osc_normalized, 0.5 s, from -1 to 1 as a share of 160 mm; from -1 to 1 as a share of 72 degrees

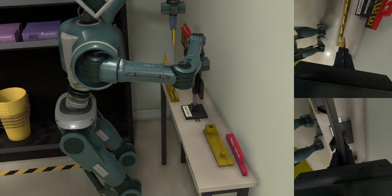R 475 -1 938, 2 1 -100, 100 0 2, 13. L 417 256 1124, 1 0 -100, 100 -1 1, 5. Base. Camera 112 -1372 1674, 9 86 -50, 99 -12 -3

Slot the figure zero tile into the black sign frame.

[0.000, -0.003, 0.053, -0.003, 0.003, 0.000, 0.49, 0.000, 0.000, 0.000, 0.000, 0.000, 0.000, 1.00, 0.000, 0.000, 0.000]
